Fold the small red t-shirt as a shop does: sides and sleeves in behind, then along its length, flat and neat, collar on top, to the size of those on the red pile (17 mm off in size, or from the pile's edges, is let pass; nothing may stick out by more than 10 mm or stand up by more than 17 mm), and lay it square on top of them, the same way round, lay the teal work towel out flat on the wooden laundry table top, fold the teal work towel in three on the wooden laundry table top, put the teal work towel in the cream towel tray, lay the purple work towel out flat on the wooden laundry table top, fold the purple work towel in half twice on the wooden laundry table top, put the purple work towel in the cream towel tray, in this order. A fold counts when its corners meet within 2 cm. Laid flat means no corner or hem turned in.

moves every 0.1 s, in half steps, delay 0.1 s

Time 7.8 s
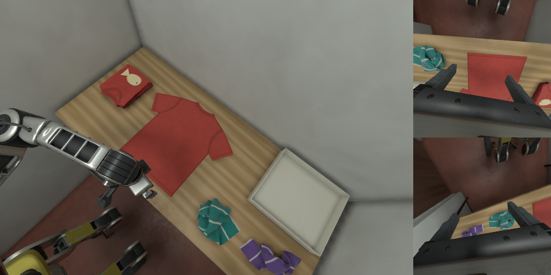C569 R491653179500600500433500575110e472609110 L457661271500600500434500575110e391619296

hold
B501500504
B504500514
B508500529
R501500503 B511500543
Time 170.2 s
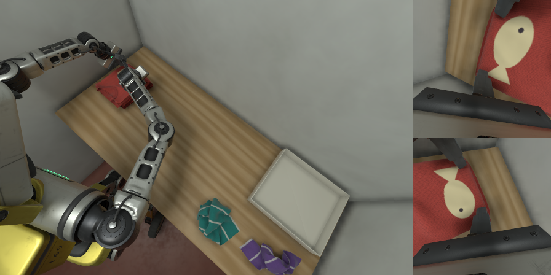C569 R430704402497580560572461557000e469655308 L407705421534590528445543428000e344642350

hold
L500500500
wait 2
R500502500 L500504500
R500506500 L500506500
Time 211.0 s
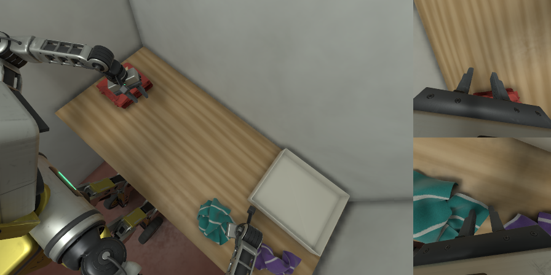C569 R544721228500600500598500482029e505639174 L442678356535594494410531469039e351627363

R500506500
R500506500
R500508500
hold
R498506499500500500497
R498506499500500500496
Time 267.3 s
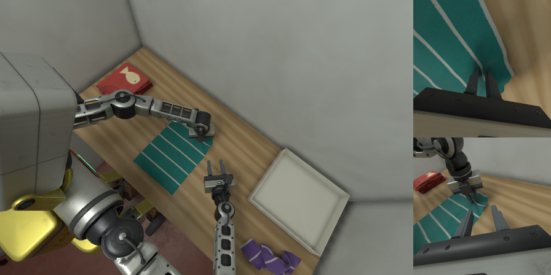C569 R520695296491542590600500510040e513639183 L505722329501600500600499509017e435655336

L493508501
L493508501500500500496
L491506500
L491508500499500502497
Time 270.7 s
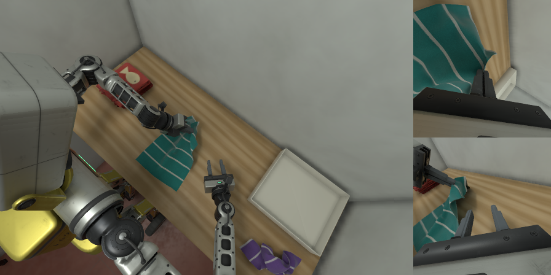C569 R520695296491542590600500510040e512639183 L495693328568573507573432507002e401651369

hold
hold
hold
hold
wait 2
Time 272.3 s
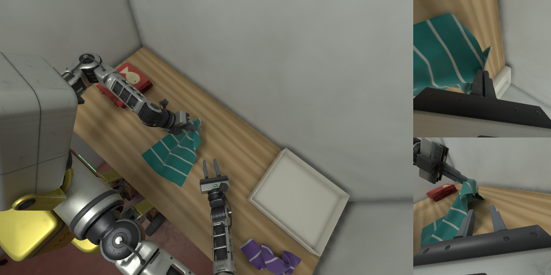C569 R514697297484516597599501517031e516642188 L499687328570571507571430507002e403648369

R486506506520500501497e512522520 L511488501e504496497
R489504503515500501500e503526508 L506492501e501492498
R493502501510500503500e497524501 L504494500e501494498
R496502500506500501500 Le503492499
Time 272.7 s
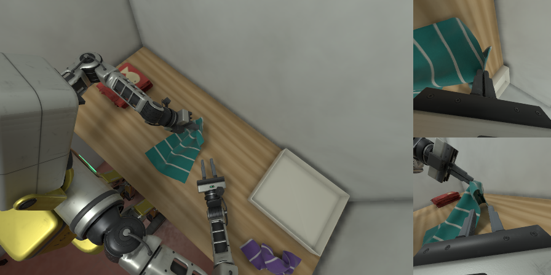C569 R512698298483503599599500517028e519646192 L500685328570571507571430507002e404647368

L502500501
hold
hold
hold
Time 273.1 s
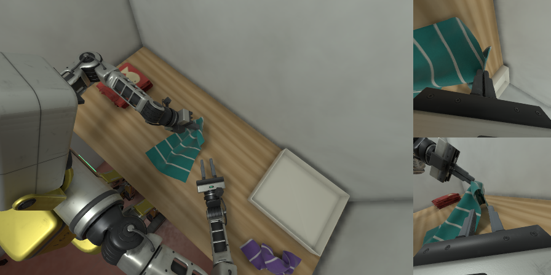C569 R511698298483500599599500517028e519648192 L501685328570571507571430507002e405646368

hold
hold
hold
hold
hold
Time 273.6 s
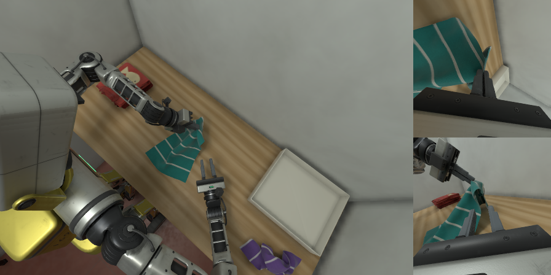C569 R511698298483500599599500517028e519648192 L501685328570571507571430506002e405646368

hold
hold
hold
hold
R502498505
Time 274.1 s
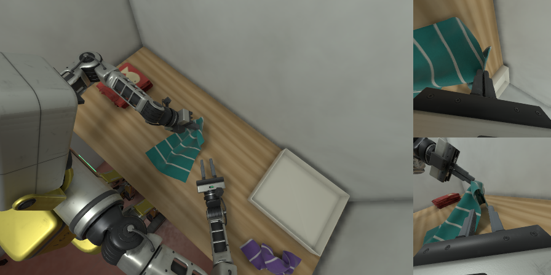C569 R511698298483500599599500517028e519648192 L501685328570571507571430507002e405646368

R503494511
R503492515
R501494516
R501492519
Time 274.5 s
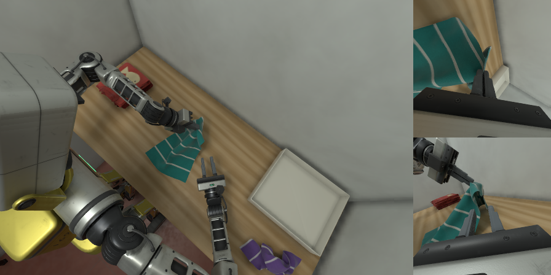C569 R512697300483500599599500517028e519648193 L501685328570571507571430507002e405646368

R502492522
R501492523
R500492525
R499492527
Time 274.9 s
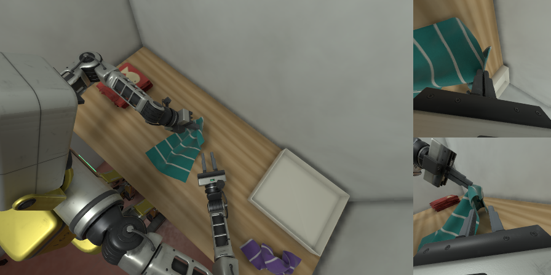C569 R512695305483500599599500517028e520649195 L501685329570571507571430507002e405646368

R499492527
R501494528
R499494529e502518513
R498496530e501522512
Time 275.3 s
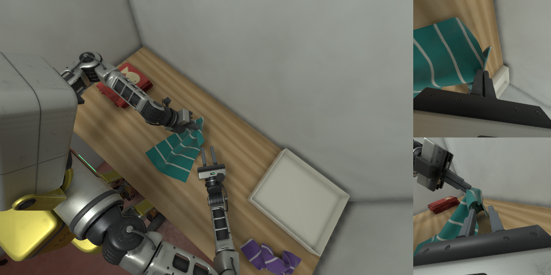C569 R512694311483500599599500517028e521651198 L501685328570571507571430507002e405646368

R495498531e501524512
R495496531e501522514
R494496529e500522513
R494496529e499524515
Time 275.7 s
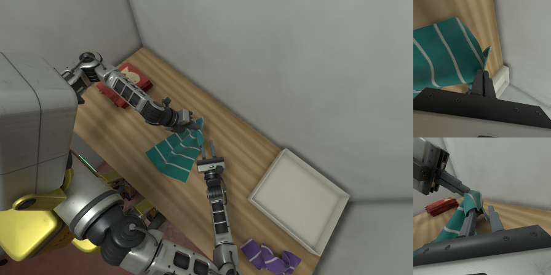C569 R511693317483500599599500517028e522656201 L501685328570571507571430507002e405646368

R494498529
R495498527
R498498526
R498498526
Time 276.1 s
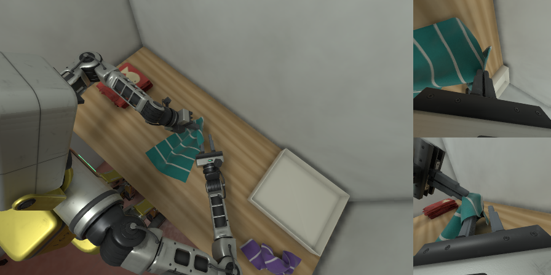C569 R510692324483500599599500517028e522661204 L501685328570571507571430507002e405646368

R497498523e498520512
R496498520
R495500518
R499498515
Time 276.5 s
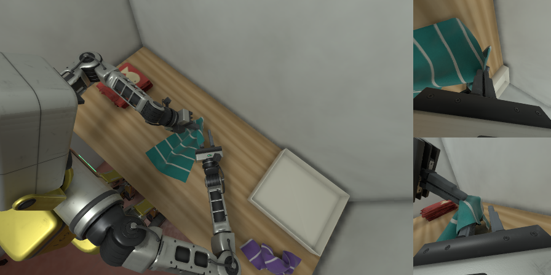C569 R509692329483500599599500517028e522665208 L501685328570571507571430507002e405646368

R498500512
R498500508
hold
hold
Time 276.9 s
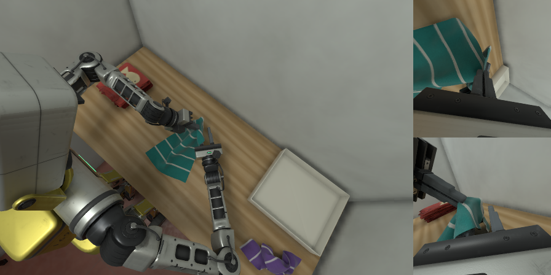C569 R509692331483500599599500517028e522666210 L501685328570571507571430507002e405646368

hold
R496500498500500500497e494510495
R494500499
R493500501500500500497
R493500501
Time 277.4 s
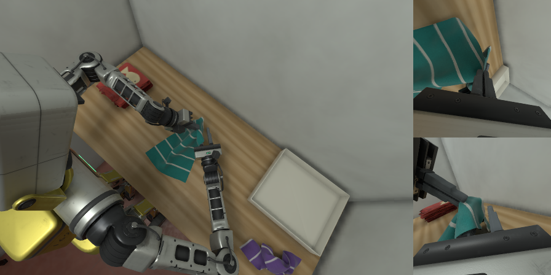C569 R508692331483500599599499517022e521668209 L501685328570571507571430507002e405646368

R492502498500500500497e491512495
R492502498e489516494
R494502499500500500497e493512496
R496504500e495510497
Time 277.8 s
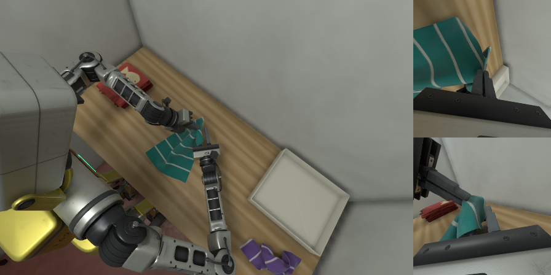C569 R506692331483500599599500517019e519670208 L501684328570571507571430506002e405645368

R496506500500500500497e494510499
R498508499e495510502
R500510500500500500497
R500512500
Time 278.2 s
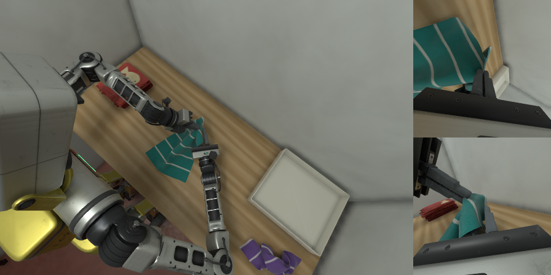C569 R505694331483500599599499517009e518672208 L501685328570571507571430507002e405646368

R498512499499500502497
R498512499e493512501
R500512500e491514500
R502512501
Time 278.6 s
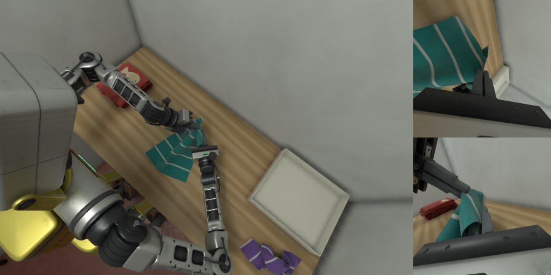C569 R505696331483500599599500517003e517674208 L501685328570571507571430507002e405646368

R500510500
R500510500
R500508500e494512499
R500506500
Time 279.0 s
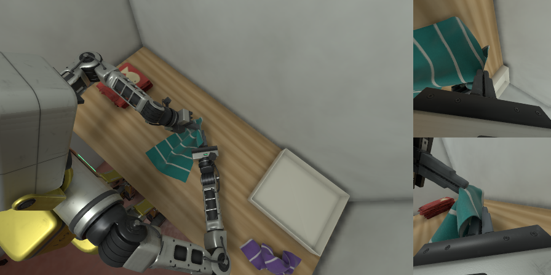C569 R505698331483500599599500517003e516675208 L501685328570571507571430507002e405646368

R500504500
hold
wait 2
R500500500500500500495
hold
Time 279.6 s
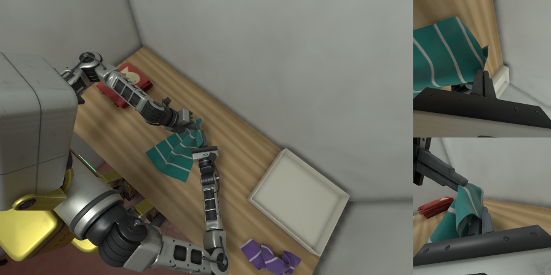C569 R505699331483500599599500517003e516676208 L501685328570571507571430507002e405646368

hold
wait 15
R498500499500500500510
R498500499500500500520
R497500501e492510498
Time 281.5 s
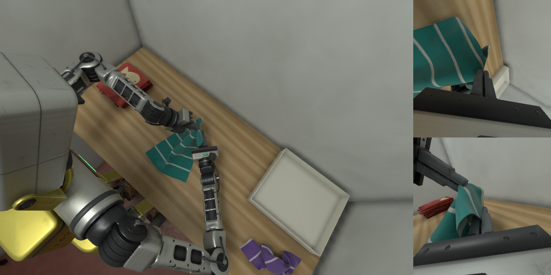C569 R505699331483500599599500517010e516677208 L501685328570571507571430507002e405646368

R496500500502500501512
R494500499
R496500500
hold
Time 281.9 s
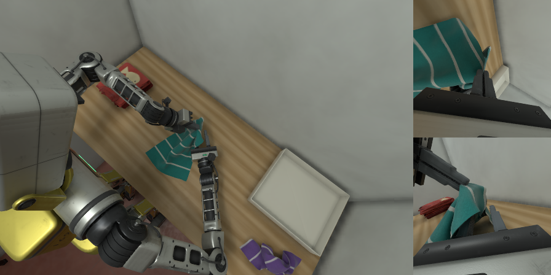C569 R505699331483500599599500517034e514678208 L501685328570571507571430506002e405646368

R498500499e493508496
R498500499
R498500499498500499503
R500500500500500500503
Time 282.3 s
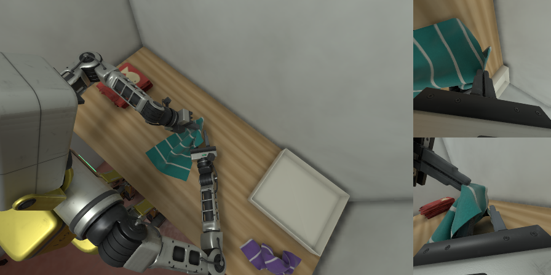C569 R504699331483500599599500517034e513679207 L501685328570571507571430507002e405646368

hold
R500500500500500500500
hold
hold
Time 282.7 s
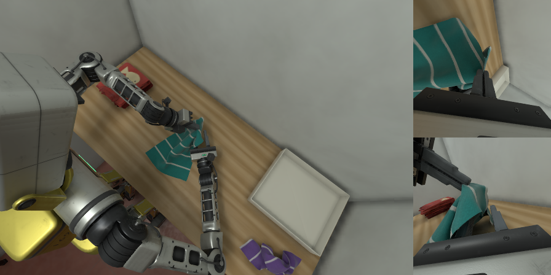C569 R504699331483500599599500517037e513679207 L501685328570571507571430507002e405646368

hold
hold
hold
hold
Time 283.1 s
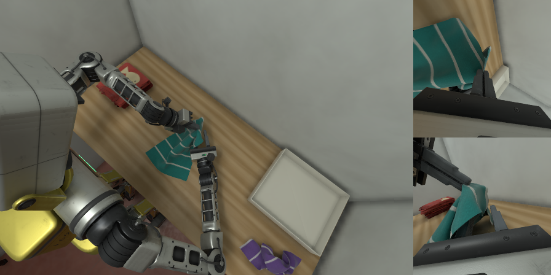C569 R504699331483500599599500517037e513679207 L501685328570571507571430507002e405646368

R503508499
R505516496
R505522494
R506524492
R507526490e491510495
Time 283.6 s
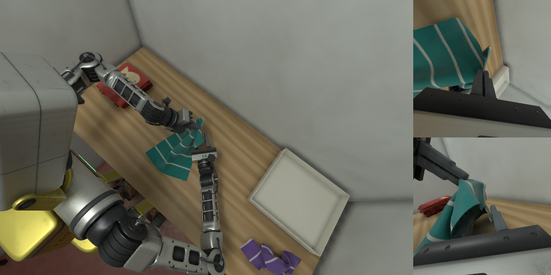C569 R505702330483500599599500517037e513680207 L501685328570571507571430507002e405646368

R507524488
R507520486
R507512488
R504508493
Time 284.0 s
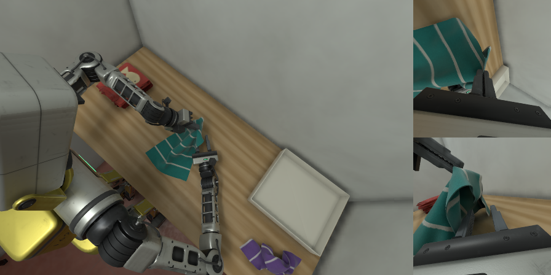C569 R506707327483500599599500517037e511681206 L501685328570571507571430507002e405646368

hold
hold
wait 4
R500498500
hold
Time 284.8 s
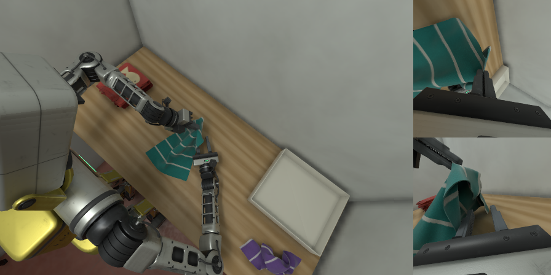C569 R507708326483500599599500517037e511681205 L501685328570571507571430507002e405646368

hold
hold
R506500497498496499500
R513500489495490497500
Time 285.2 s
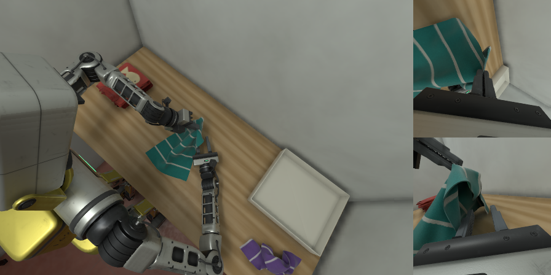C569 R507708327483500599599500517037e511681205 L501685328570571507571430507002e405646368

R518500487492484498500
R517500489492482498500
R515500490493480496500
R513502493491476495500
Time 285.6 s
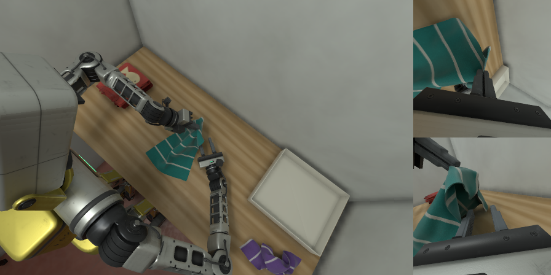C569 R510707324472506596596499528037e517673207 L501685329570571507571430507002e405646368

R511500497491474495500
R511500497491474495500
R510500498491472495500
R511500501491472495500
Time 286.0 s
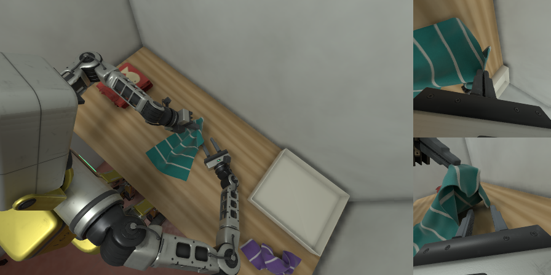C569 R513708323454513588589499546037e522667212 L501685328570571507571430507002e405646368

R510500503491474495500
R510500503491476495500
R507498504493478496500
R506498505494480495500
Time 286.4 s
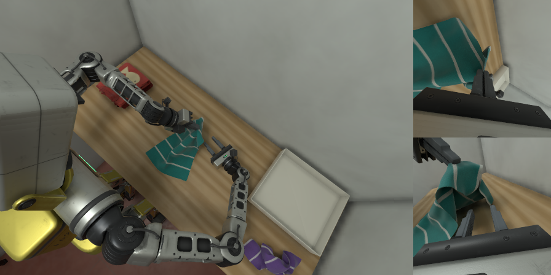C569 R515708323439520576578499563037e525665220 L501685328570571507571430507002e405646368

R504500505496484495500
R504500505495488497500
R504500502496492498500
hold
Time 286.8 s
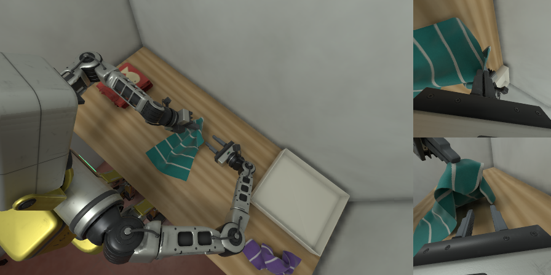C569 R516707324431524568570500571037e526664227 L501685328570571507571430507002e405646368

hold
hold
R496502503500506500500
R494504503500510500497
R491504504498514499500
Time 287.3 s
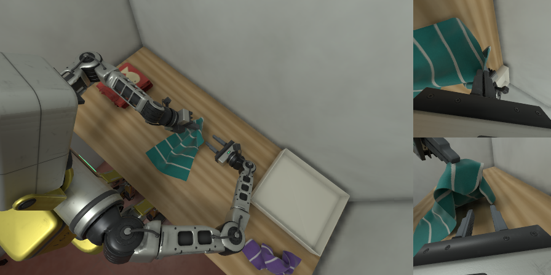C569 R516707324431525568570500571037e526664227 L501685328570571507571430507002e405646368

R492504507498516499500e501490480
R489504508498518499500
R489504508496520498500
R487504507496522498500
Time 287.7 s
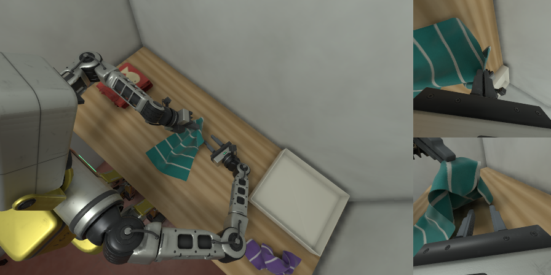C569 R514708326440526576579500562034e526663223 L501685329570571507571430507002e405646368

R486502509496524498497
R486502509496524498500
R484500510497524496497
R484500510497526496500
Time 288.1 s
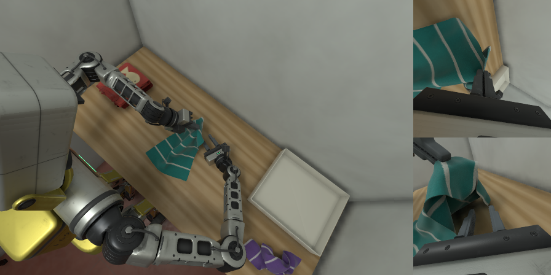C569 R511709328455529584588501547031e525662217 L501685328570571507571430507002e405646368

R483498511496526498500
R483498511496524500500
R483496511496524500500
R485496508496522498500
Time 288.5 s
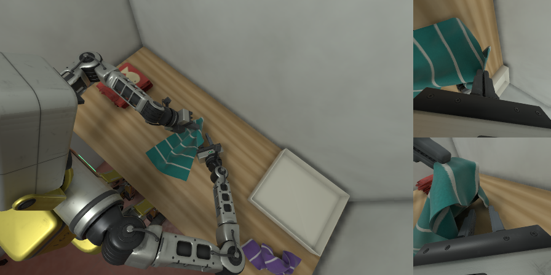C569 R508709330470532590595500532030e524663214 L501685328570571507571430507002e405646368

R488492505496518498500
R494486503498510499500
R499482502500504500500
R500480500
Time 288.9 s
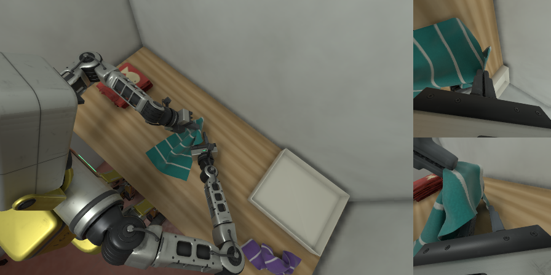C569 R504707331484534593599500517030e524663214 L501685329570571507571430507002e405646368

R497480501
R499486502
hold
hold
